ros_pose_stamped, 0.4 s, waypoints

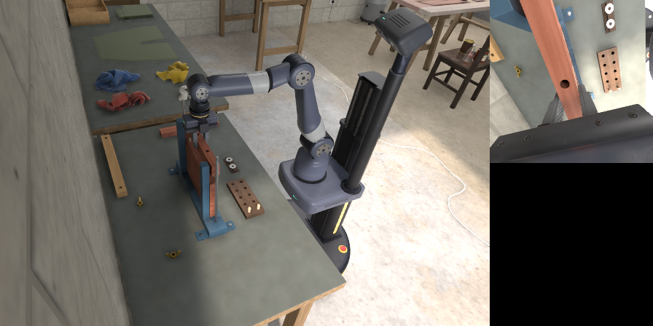R 550 -48 1040, 0 -1 -100, -100 -1 0, 28. Base. Camera 841 846 1789, -35 -66 -67, -91 41 7
pose: {position: {x: 0.5505, y: -0.0477, z: 1.0401}, orientation: {x: 0.710, y: -0.704, z: 0.003, w: 0.002}}
gripper: {position: 0.0277}
base: {forward: 0.0000, left: 0.0000, turn_left: 0.000}

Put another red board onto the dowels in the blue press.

pose: {position: {x: 0.5519, y: -0.0471, z: 1.0339}, orientation: {x: 0.710, y: -0.704, z: 0.003, w: 0.000}}
gripper: {position: 0.0001}
base: {forward: 0.0002, left: -0.0004, turn_left: 0.000}
